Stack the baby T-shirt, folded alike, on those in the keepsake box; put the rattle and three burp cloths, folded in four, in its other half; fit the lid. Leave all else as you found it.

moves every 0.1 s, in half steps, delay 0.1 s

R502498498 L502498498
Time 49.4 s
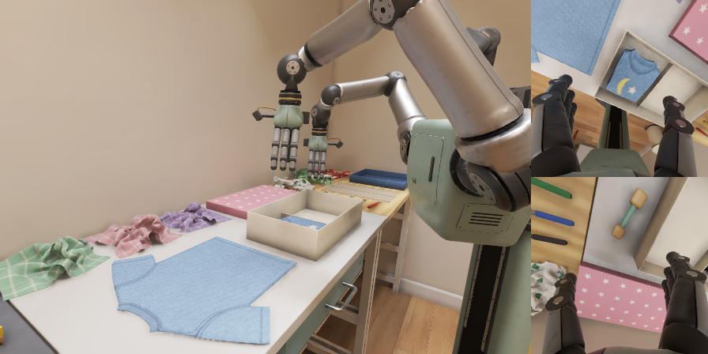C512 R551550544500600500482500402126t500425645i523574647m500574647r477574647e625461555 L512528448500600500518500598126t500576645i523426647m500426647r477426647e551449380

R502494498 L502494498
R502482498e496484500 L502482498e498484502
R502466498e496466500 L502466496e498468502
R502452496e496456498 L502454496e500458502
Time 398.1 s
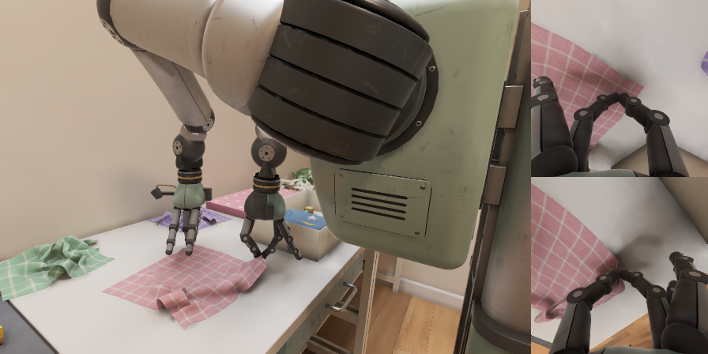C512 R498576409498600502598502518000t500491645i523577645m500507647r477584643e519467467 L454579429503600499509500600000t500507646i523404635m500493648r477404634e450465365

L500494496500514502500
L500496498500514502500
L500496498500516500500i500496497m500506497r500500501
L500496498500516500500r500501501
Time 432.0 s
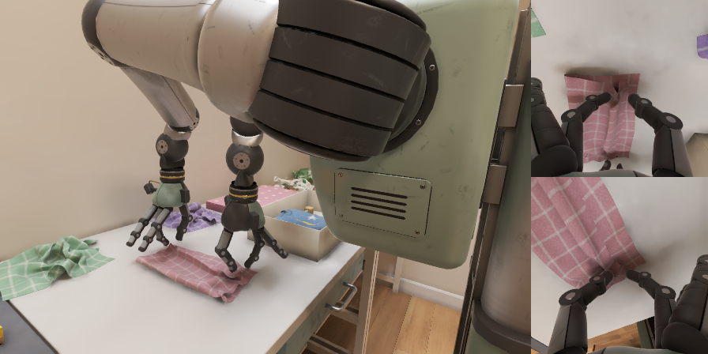C512 R487578399499600503586499550018t500482645i523603629m500517646r477599632e508460451 L441579429500600498555502584024t500522645i523398629m500480647r477397629e445472363

hold
Rr500504497
R500498500t500498500m500502500r500502498 L502498498500498500500t500502500m500498500
R500498500500502500500t500494500m500505500 L502496496500496500500t500506500m500495500
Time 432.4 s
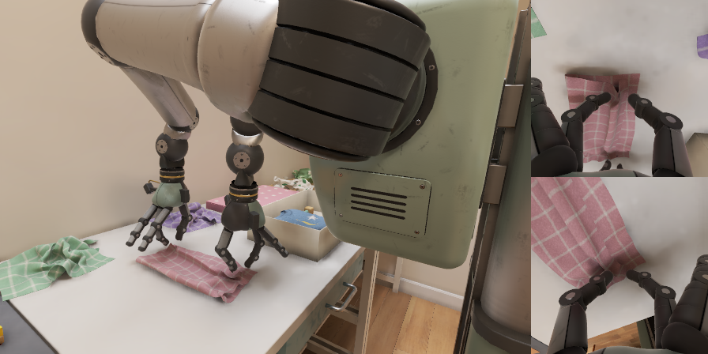C512 R487578399499600503586499550018t500482645i523603629m500517646r477602630e508460451 L441579429500600498555502584024t500522645i523398629m500480647r477397629e445472363

R500496502498506500500t500491500m500508500r500501499 L501496494500494500500m500494500
R498494504498508500500m500507500 L501494490500490498500m500496500
R497494508498510502500r500503497 L502492484500486496500
R497494510496514502500 L502492480502482496500
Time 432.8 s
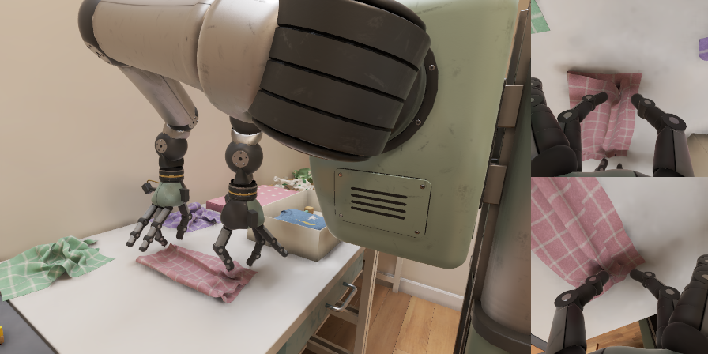C512 R487577400500600502588499547032t500475645i523603629m500524646r477601631e509460452 L441578428501600498551502586035t500527645i523398629m500475647r477397629e444472362

R495492510496516502500 L502492480502478496500
R493492509496516502500 L500492478500476496500
R495492510496516502500 L502490480500478496500
R495494510496516502500 L504490480502478496500
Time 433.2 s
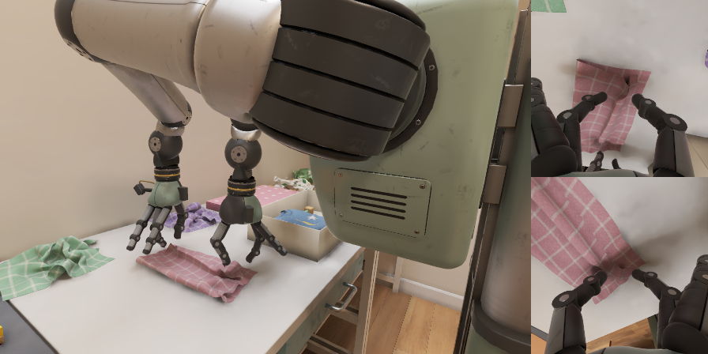C512 R485576402498600499593502537036t500473645i523603629m500526647r477600631e512460456 L441577424504600499536499593036t500528645i523398629m500474647r477397629e440472357

R493494509496516502500 L502492480502478496500
R493494509496516502500 L502492478502478496500
R493494509498516502500 L504492480500478496500
R493494509498516502500 L504492480500478496500
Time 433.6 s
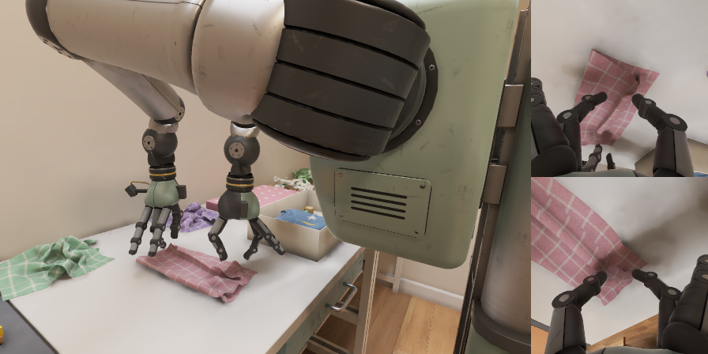C512 R483575405497600496597504525036t500473645i523603629m500526647r477600631e515460460 L442575419507600502520497598036t500528645i523398629m500474647r477397629e436472350

R493494509496516502500 L504494480502478496500
R493494507496516502500 L506494482502478496500
R491496507496516504500 L506496482502478496500
R491496507496516504500 L506496482500478496500
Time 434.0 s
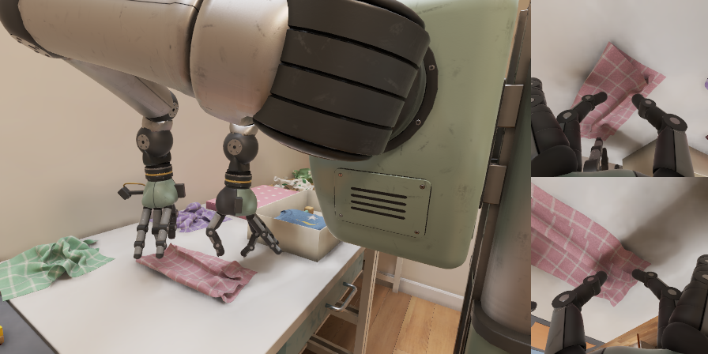C512 R481574407495600494599505513036t500473645i523603629m500526647r477600631e518461464 L442574416509599504503495600036t500528645i523398629m500474647r477397629e433473344

R491496507496516502500 L506496482500480496500
R491498507496516502500e507500507 L506498482502478496500
R491498507496516502500e507502507 L506498482502478496500
R489498507496516502500 L506498484500478496500
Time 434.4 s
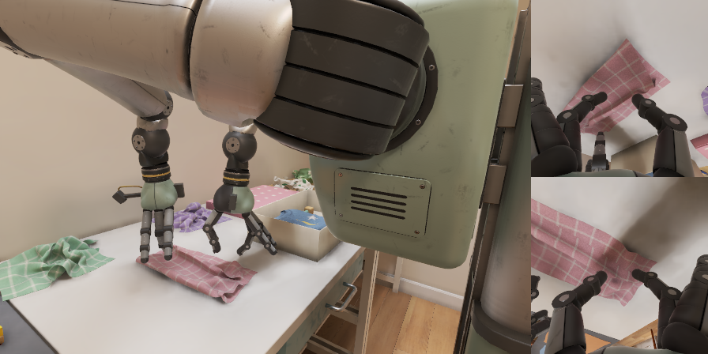C512 R479574409493599491600507500036t500473645i523603629m500526647r477600631e520462466 L443574412511599507485494599036t500528645i523398629m500474647r477397629e430474338

R491498507496516500500 L508498485500478496500
R491498507496516500500 L507498487500478496500
R489498505496516500500 L508498485500478496500
R489500505496514498500 L509500485500478498500
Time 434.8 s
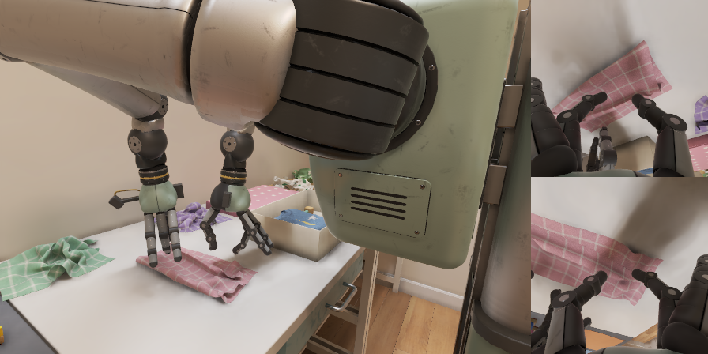C512 R477573411492599489599507487036t500473645i523603629m500526647r477600631e522463468 L444573409513599510469495595036t500528645i523398629m500474647r477397629e428476333

R489500507496514498500 L509500485500478498500
R487500507496516500500 L509498485498478496500
R487498507496516500500 L509498485498478496500
R487498507496516500500 L509500487500478498500
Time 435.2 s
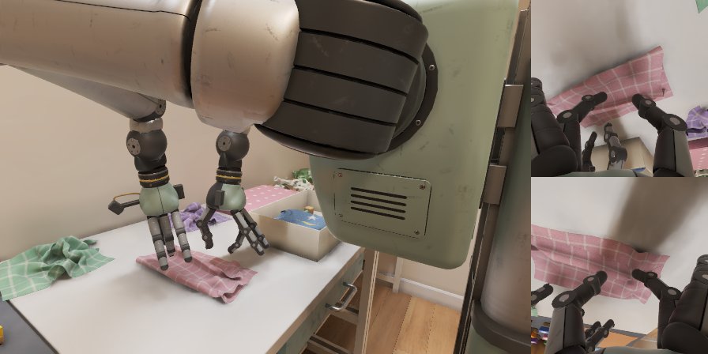C512 R474574412492599487597505476036t500473645i523603629m500526647r477600631e523465470 L446573406513598512453496588036t500528645i523398629m500474647r477397629e426478328

R487500505496516500500 L509500485500478498500
R487500505496516500500 L511500485500478496500
R487498505496516500500 L511500487500478496500e497502486
R487500505496516500500 L511500487500478496500
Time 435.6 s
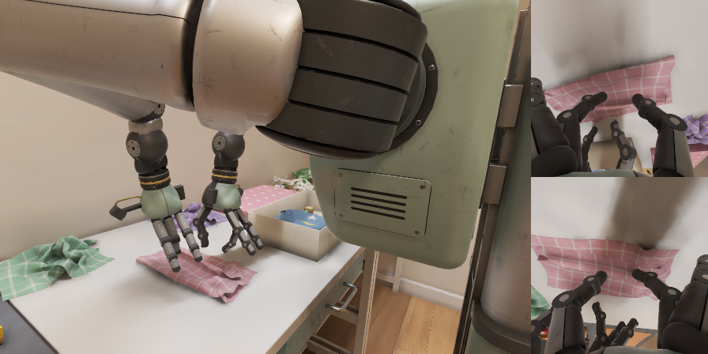C512 R471574414490598485593503464036t500473645i523603629m500526647r477600631e523467471 L448574403513598514438497579036t500528645i523398629m500474647r477397629e425480324

R487500505496516500500 L513500487500480498500
R485500507496514500500 L513502487498478498500
R485500505496514500500 L513502489500478496500
R487502505496514500500 L511502489500480496500
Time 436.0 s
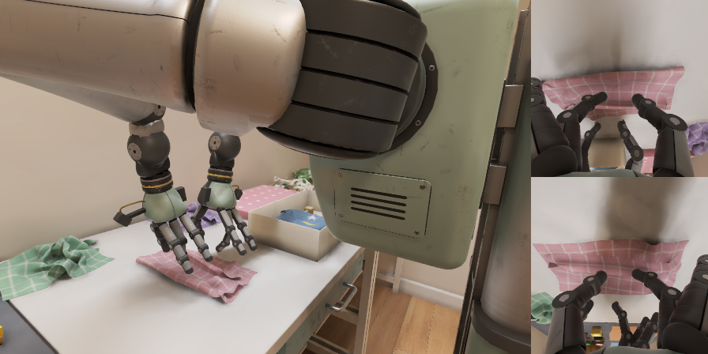C512 R467574415489598483588501453036t500473645i523603629m500526647r477600631e524469472 L450574400513598516426499567036t500528645i523398629m500474647r477397629e425480321

R490502503496512500500 L509502491500484498500
R494500501498508500500 L509502493500488498500
R496498502498506500500 L509500495500492498500
R498498500
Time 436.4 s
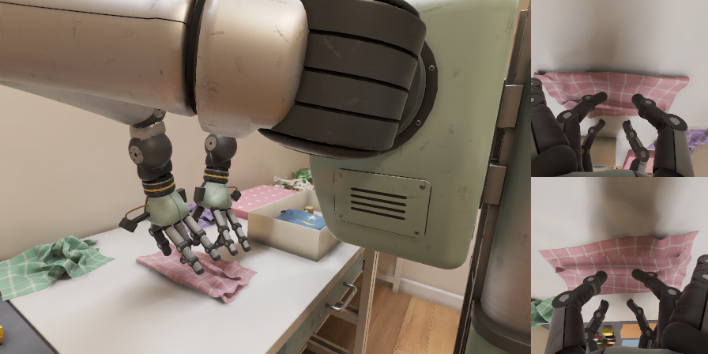C512 R465575416488598481584499445036t500473645i523603629m500526647r477600631e524470473 L452575398513597518418500557036t500528645i523398629m500474647r477397629e424482318

hold
hold
R502500496 L504502498
R503504492502498500500 L506504497498498502500
R503506488 L509506495
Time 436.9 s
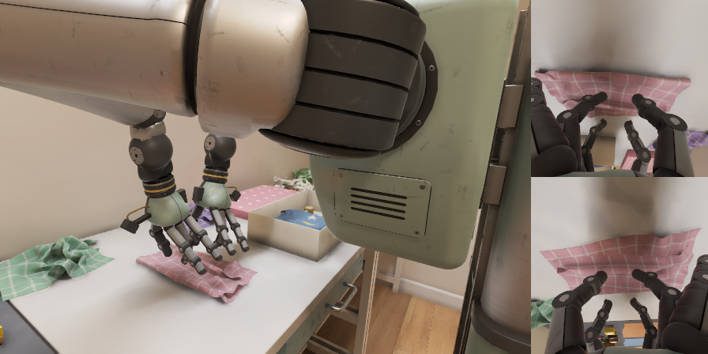C512 R464575416488597481583499444036t500473645i523603629m500526647r477600631e524471473 L453575398513597518417501556036t500528645i523398629m500474647r477397629e424483318

R503508486502498500500 L511508493
R503512486502498500500e485500487 L511514493498498500500
R503514486502496500500e485504489 L511516495498496500500
R505516492e489508493 L508516497
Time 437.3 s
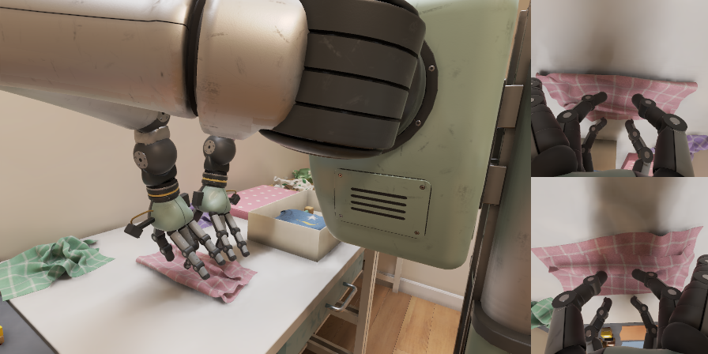C512 R464577413489598482584500445036t500473645i523603629m500526647r477600631e521471471 L454577397512598517416501554036t500528645i523398629m500474647r477397629e424484318

R504516498502498500500e492510497 L504516498
R504516500 L502516498
R504514502 L502512498
R506510505 L502508500
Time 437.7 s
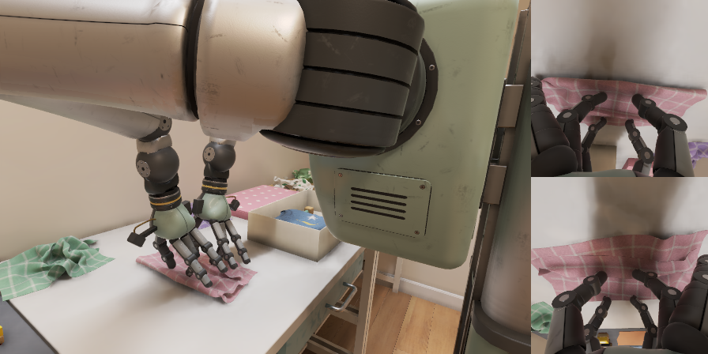C512 R465581412489598483585500447036t500473645i523603629m500526647r477600631e519473470 L455581397512598517415501553036t500528645i523398629m500474647r477397629e424486319

R504506504 L502506500
hold
R502500500
hold
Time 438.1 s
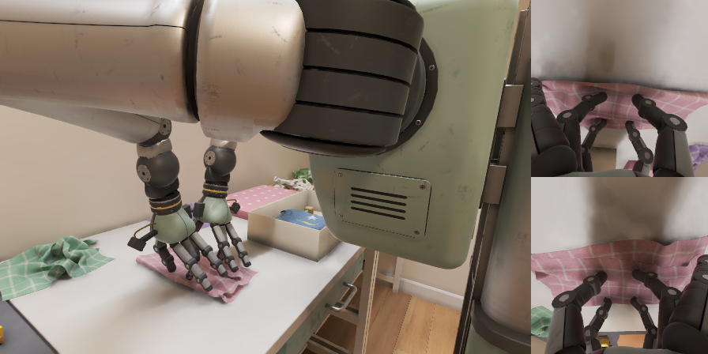C512 R465583413489598483585500447036t500473645i523603629m500526647r477600631e519474470 L455583397512598517415501553036t500528645i523398629m500474647r477397629e424487319

hold
L502500500
L502502500
L502506500
L502506500
L502506500
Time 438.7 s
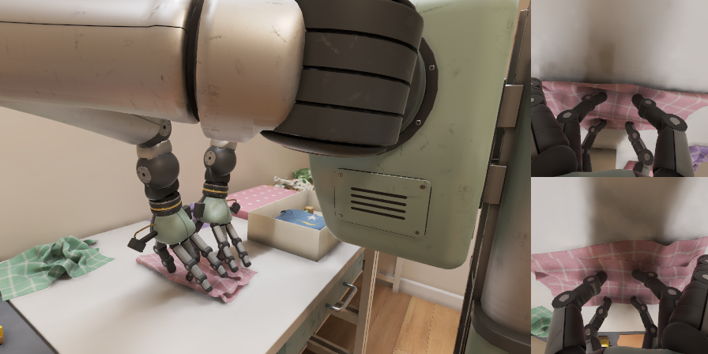C512 R465583413489598483585500447036t500473645i523603629m500526647r477600631e519474470 L455584397512598517415501553036t500528645i523398629m500474647r477397629e424488320

L502506500
L504506500
L504506500498500500500
hold
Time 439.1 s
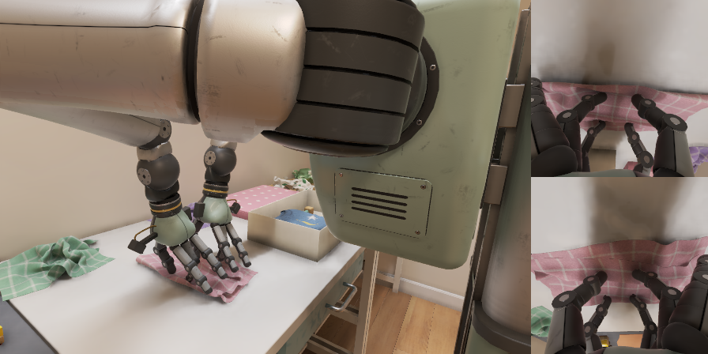C512 R465583413489598483585500447036t500473645i523603629m500526647r477600631e519474470 L455584397512598517415501553035t500527644i523398629m500474647r477397629e424488320

Lt500501501
Lt500502501
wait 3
R502500500 Lt500503502
R502502500
hold
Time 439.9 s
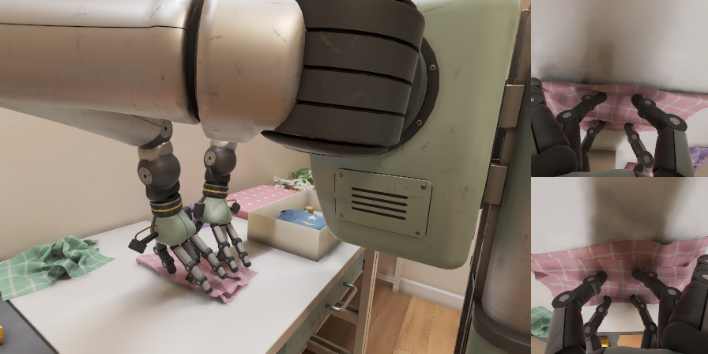C512 R465583413489598483585500447036t500473645i523603629m500526647r477600631e519474470 L455584397511598517415501553035t500527645i523398629m500474646r477397629e424488320

R500502498
R500502498
Lt500504501
R502500500
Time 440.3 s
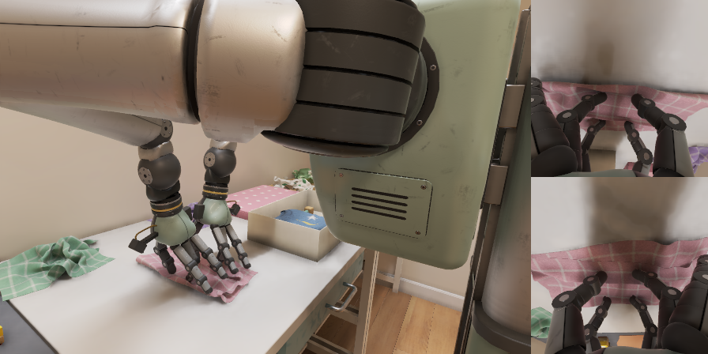C512 R465583413489598483585500447036t500473645i523603629m500526646r477600631e519475470 L455584397511598517415500553035t500527645i523398629m500474647r477397629e424488320

hold
hold
Lt500504501
R500502500
Lt500505501
R502502500t500499500
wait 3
Lt500505502
Rm500501501
Rt500499501
L502506500
hold
R502504502
R502504504
R503502506
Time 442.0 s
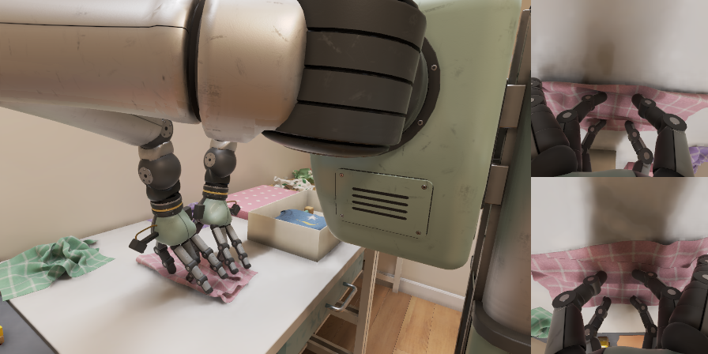C512 R465584413489598483585500447036t500472645i523603629m500526647r477600631e519475470 L455584397511598517415500553036t500528645i523398629m500474647r477397629e424488320

R505502511 Lt500505501
R507502513
R507502513
R507502513
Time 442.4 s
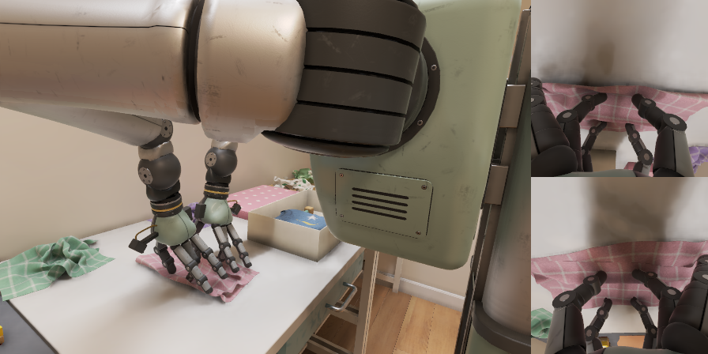C512 R466584414489598483585500447036t500472645i523603629m500526647r477600631e520475471 L455584397511598517415501553036t500527645i523398629m500474647r477397629e424488320

R507502511
R505502511t500500499
R505502511
R505502511
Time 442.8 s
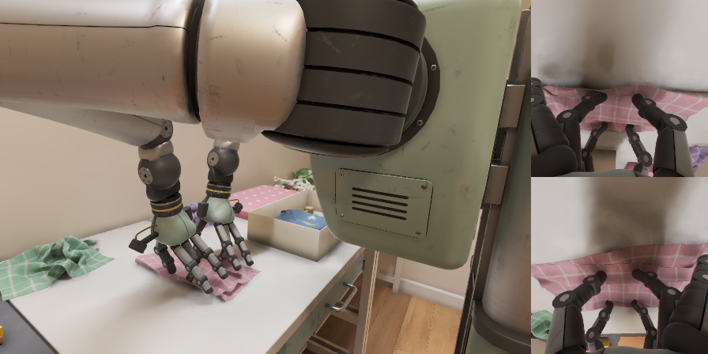C512 R467584417489598483585500447036t500472645i523603629m500526647r477600631e522475473 L455584397511598517415501553036t500528645i523398629m500474647r477397629e424488320

R505502509
R505502507
R504502504
hold
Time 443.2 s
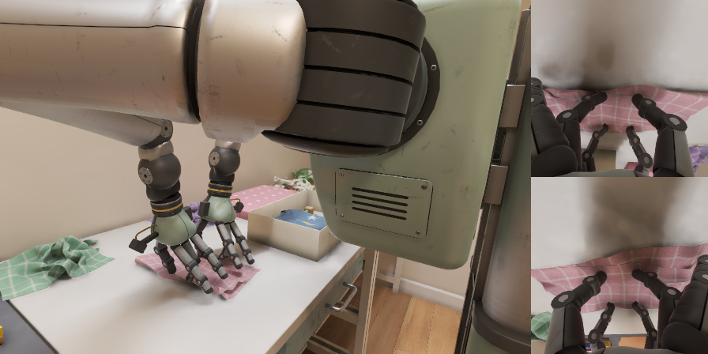C512 R467584418489598483585500447036t500472645i523603629m500526647r477600631e523475474 L455584397511598517415501553036t500528645i523398629m500474647r477397629e424488320

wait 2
Rm500501500
L502506500498500500500
R502502500502500498500 L502504500496500502500
R502502500504500498500 L502504500496500502500
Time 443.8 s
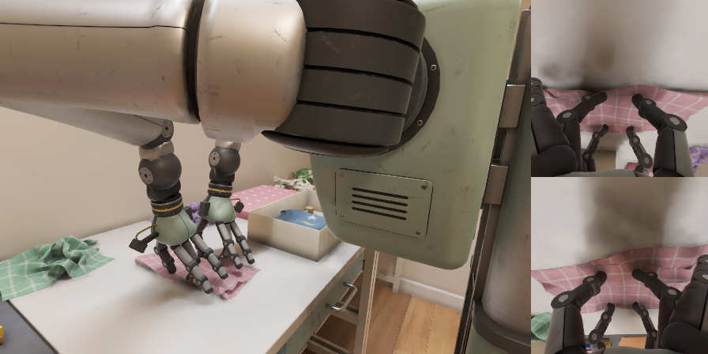C512 R467584419489598483585500447036t500472645i523603629m500526646r477600631e523475474 L455584397511598516415500553036t500528645i523398629m500474647r477397629e424488321

R502502500506500499500 L500504500496500504500
R502502500506500497500m500501501 L500502498496500504500
R502500500506500497500 L500502498494500503500
R502500500506500497500t500502500i500499501m500497500r500502498 L502502498494500503500
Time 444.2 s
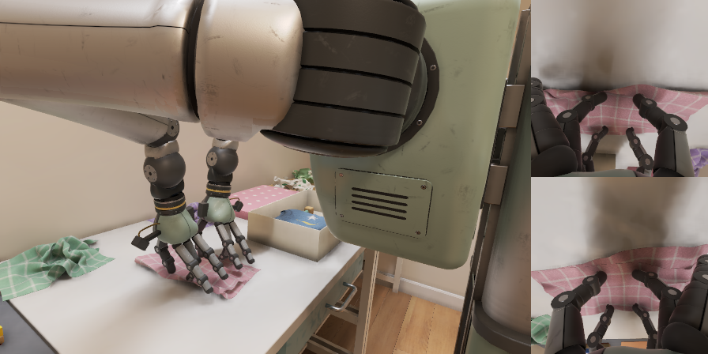C512 R467584419492599487585500447036t500472644i523603629m500526646r477600631e521474472 L455584397508599514415500553038t500529645i523398629m500474646r477397629e424487323

R502500500504500496500t500505499i500496504m500491498r500499500 L502500498496500504500t500503500
R502500500504500496500t500507499i500494505m500489497r500496503 L500500498496500504500t500502500
Ri500494505m500493498r500495504 Lt500501500
Ri500494505m500498500r500497502 L502500500498500502500
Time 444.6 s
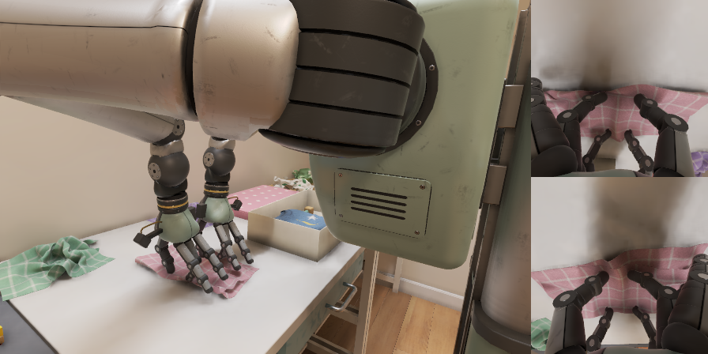C512 R467584419494599490585499447023t500476644i523598633m500517644r477595636e518473469 L455584397505599510415499553039t500531645i523398629m500475646r477397629e425486327

R502500500502500500500i500494504m500501501r500501499 Lt500499500
Ri500498502m500502501r500504497
Rt500500501i500501499m500502501r500506495 Lm500499501
Ri500501499r500507495 Lt500498500
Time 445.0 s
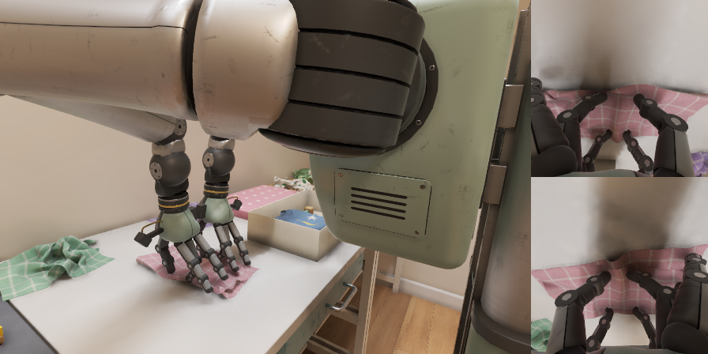C512 R467584419494599491585500447021t500479644i523593637m500518645r477592638e518473469 L455584397505599510415499553038t500530645i523398629m500475646r477397629e425486328

Rt500499501i500502498r500506495 Lt500498499
Ri500503498m500501501r500506495 Lm500498500
R502502498i500504497r500505496 L502502498
R500504498r500505496 L502504498
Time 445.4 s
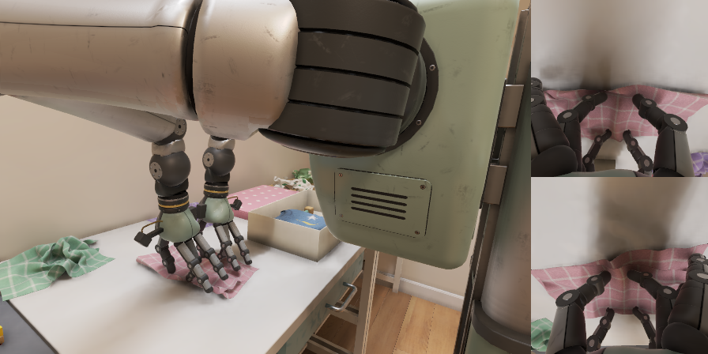C512 R467584419494599491585500447022t500479644i523597634m500518646r477595636e518473469 L455584397505599509415499553036t500528645i523398629m500474647r477397629e425486328

Ri500503497r500505496
L500504500
R502506500
Rr500501499 L502506500m500498501
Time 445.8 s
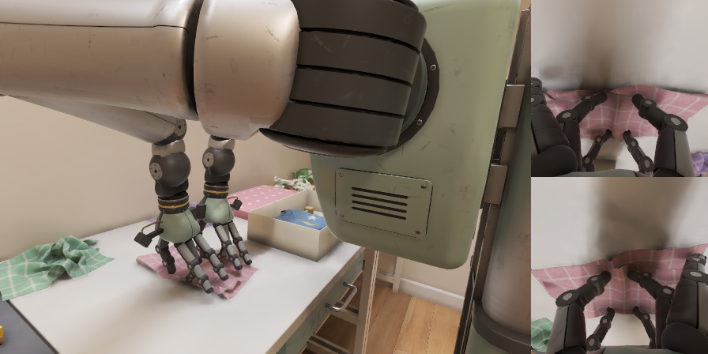C512 R467584419494599491585500447022t500479644i523596635m500518646r477600631e518473468 L455584397505599509415499553036t500528644i523398629m500474646r477397629e425486328

Lt500499500m500501500
Ri500505496 Lt500495499i500503503m500507499r500503503
Lt500491498i500506505m500513497r500506505
Lt500491498i500506505m500513497r500506505
Lt500494499i500506505m500506499r500506505
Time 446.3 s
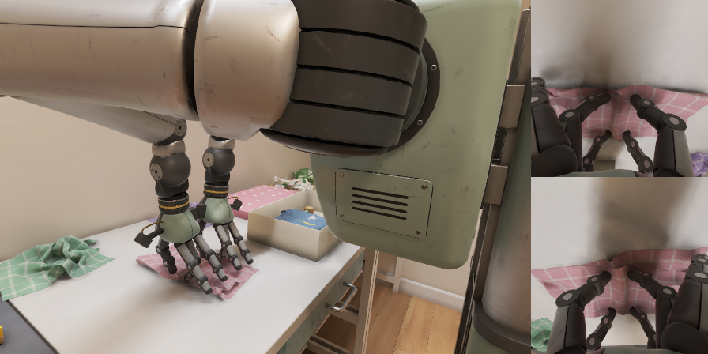C512 R467584419494599491585500447022t500479644i523600632m500518646r477599632e518473469 L455585397505599510415499553023t500523643i523401632m500483644r477401632e425486328

Lt500497501i500506505m500501501r500506505
L502502496t500500501i500507505m500497502r500507505
Lt500501502i500503502m500497502r500504503
L502506498i500499499r500501500
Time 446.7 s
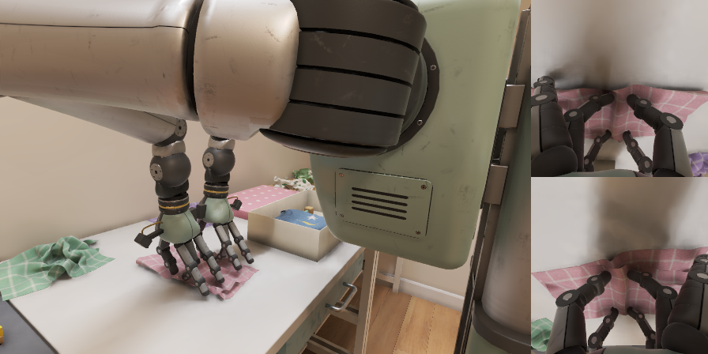C512 R467584419494599491585500447022t500479644i523601631m500518646r477599632e518473469 L455585397505599510415499553017t500519643i523409639m500485644r477409638e425486328

Li500498499m500497501r500499499
Li500498498r500497498
L502506498i500497498m500497501r500496497
Li500495496r500496497
Li500493494r500496497
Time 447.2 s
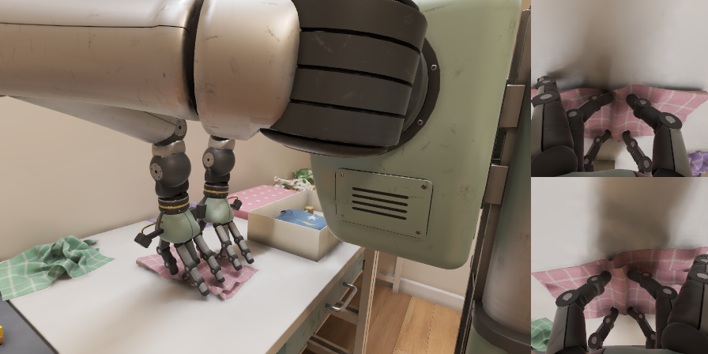C512 R467584419494599491585500447022t500479644i523601631m500518646r477599632e518473469 L455585397504599510415498553017t500519644i523407637m500484645r477406636e425486328

Lr500496497
Li500496497
Lr500498498
Rt500500501
Rt500504500m500495499 Lt500498500m500503500
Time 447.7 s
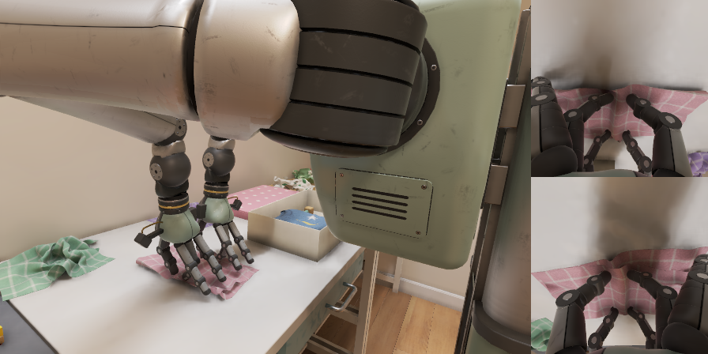C512 R467584419494599491585500447022t500479644i523601631m500518646r477599632e518473469 L455585397504599510415498553017t500519644i523402634m500484645r477402633e425486328

Rt500509498i500497502m500487496r500499501 Lt500493498i500501500m500511497r500504503
R502506498t500514495i500494505m500479492r500496503 Lt500488496i500504503m500518493r500506505
Rt500513495i500494505m500482492r500494505 L504504496t500488496i500506504m500517493r500506505
Rt500510496i500494505m500488495r500494505 Lt500490497i500504503r500507505
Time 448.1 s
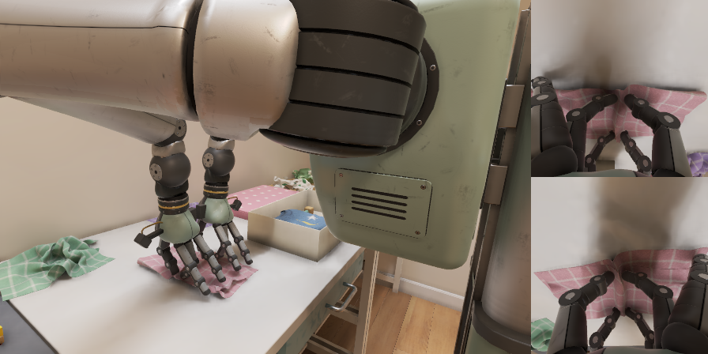C512 R467584419494599491585500447004t500486643i523598633m500507642r477597634e518473468 L455585397504599510415499553003t500514642i523405636m500493642r477404634e425486328

Rt500510497i500494505r500494505 L502504498i500502501m500510496r500507504
R504504498i500495504 Lt500491497m500511496r500507504
R502506498 Lt500491497i500499500r500507504
Ri500498502m500489496r500498501 L502506498r500507504
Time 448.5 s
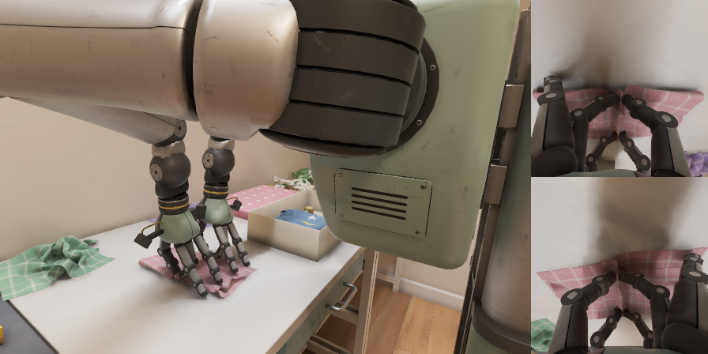C512 R467584419494599491585500447000t500487642i523591638m500505642r477590640e518473468 L455585397505599510415499553000t500512642i523413641m500494642r477412640e425486328

Rr500498501 Lt500490497m500512495r500507504
Rt500510496r500497502 Li500501500r500505503
Ri500498501m500488495r500496502 Li500503502r500504501
Ri500497502 Lt500490496i500504502m500513494r500502500
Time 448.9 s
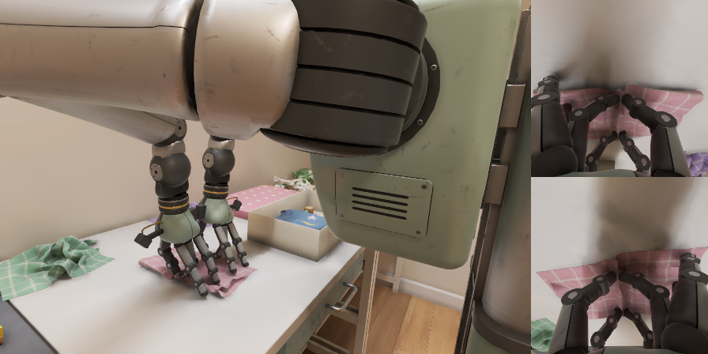C512 R467584418494599491585501447000t500488643i523589640m500505642r477587641e518473468 L455585397505599510415499553000t500511643i523413641m500494642r477420645e425486328

Ri500497502r500498501 Li500504502r500501500
Rr500498501 Li500502501
R504506500i500499500r500497501 L502506496i500503501
Rr500498501 Li500503501
Ri500499500r500498501 Li500503501
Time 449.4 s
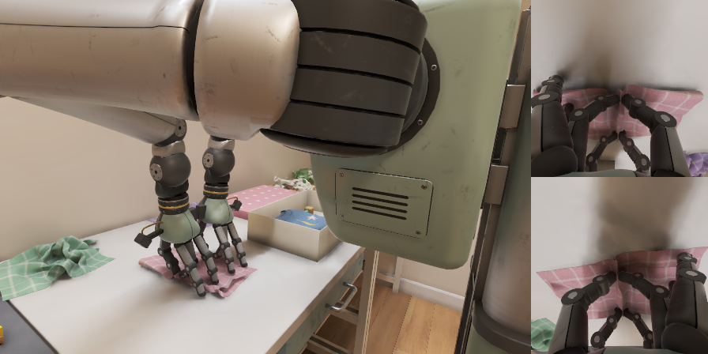C512 R467584419494599491585500447000t500487643i523585642m500505642r477582643e518473468 L455585397505599510415499553000t500511643i523417643m500494643r477422645e425486328

Ri500497502r500497501 Li500504502
Ri500496502r500498501
Rr500498501
Ri500498501
Ri500497501
Rr500499500
hold
Ri500496502
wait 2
R502506500t500511496
R502502500 L502502498
R502494500 L502494498
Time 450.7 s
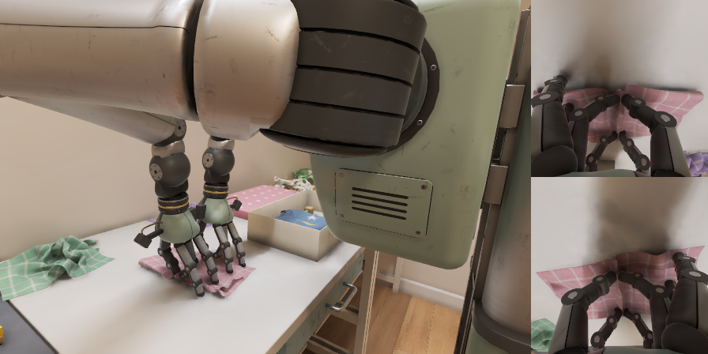C512 R467584419494599491585500447000t500487643i523580644m500505642r477577645e518473468 L455585397505599510415499553000t500511643i523421645m500494643r477422645e425486328

R502484498500502500500 L502482498500502500500
R504470498500504500500t500511495m500487494 L502468498500504500500i500501500
R504458498 L502456498
R504450498502504500500 L502448498498504500500
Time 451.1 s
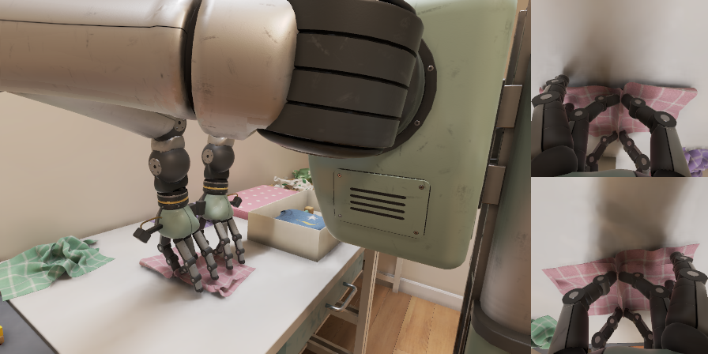C512 R467581418494599491584500446000t500488643i523578645m500505643r477577645e519471469 L455581397505599509416499554000t500511643i523422645m500494643r477422645e425484327

R504446496t500512495 L502446498t500489496m500514494e506462501
R504446496 L502444500e508448497
R504446496 L504446498e510448497
R506444497 L504444496t500488495m500515493e509458493
